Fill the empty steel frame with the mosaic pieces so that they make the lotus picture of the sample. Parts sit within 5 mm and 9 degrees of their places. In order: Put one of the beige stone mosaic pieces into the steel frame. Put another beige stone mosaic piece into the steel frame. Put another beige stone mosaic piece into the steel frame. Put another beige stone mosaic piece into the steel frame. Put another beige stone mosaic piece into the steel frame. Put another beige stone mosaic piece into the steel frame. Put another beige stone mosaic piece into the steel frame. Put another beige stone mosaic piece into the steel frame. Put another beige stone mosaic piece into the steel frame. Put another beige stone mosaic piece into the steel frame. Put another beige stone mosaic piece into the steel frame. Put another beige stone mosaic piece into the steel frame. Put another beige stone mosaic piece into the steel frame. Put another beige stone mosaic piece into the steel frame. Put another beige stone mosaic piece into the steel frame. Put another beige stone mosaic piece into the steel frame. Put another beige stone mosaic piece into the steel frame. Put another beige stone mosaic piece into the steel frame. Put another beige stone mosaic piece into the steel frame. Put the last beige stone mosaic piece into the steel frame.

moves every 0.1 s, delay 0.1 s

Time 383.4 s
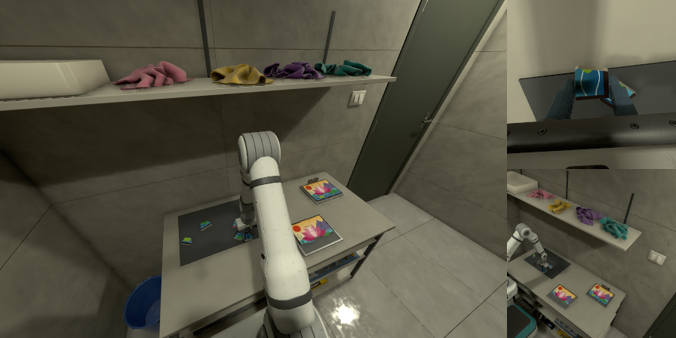C534 R497695380500600500409500459042e504551343

R561500491500462499500
R561500491500462499500
R561499490500462499500
R561500490500462500500
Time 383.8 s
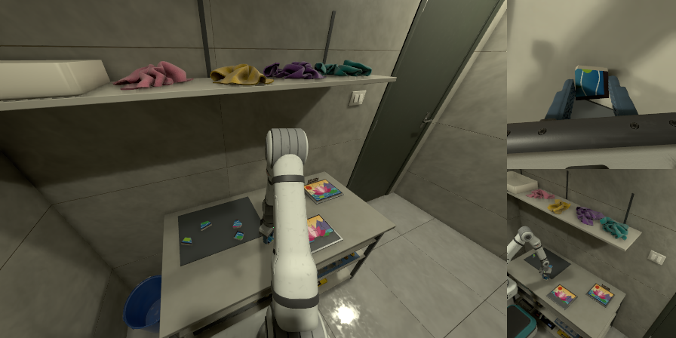C534 R523695375500600500444500417042e521548343

R561500491499462499500
R561501491499462499500
R560503491500462499500
R557506491500464500500
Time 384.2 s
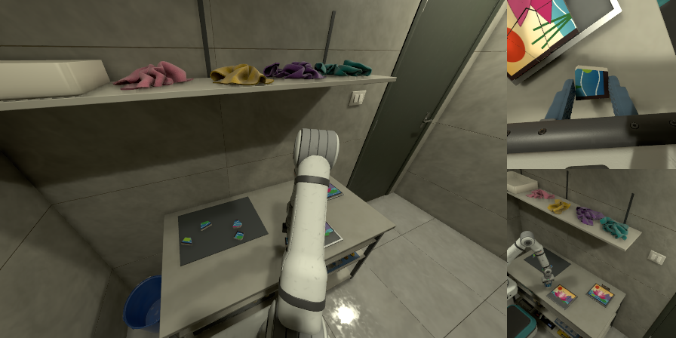C534 R549695371500600499496499400042e538548340

R551508493500468499500
R535507496500478499500
R519504498500488499500
R507501500
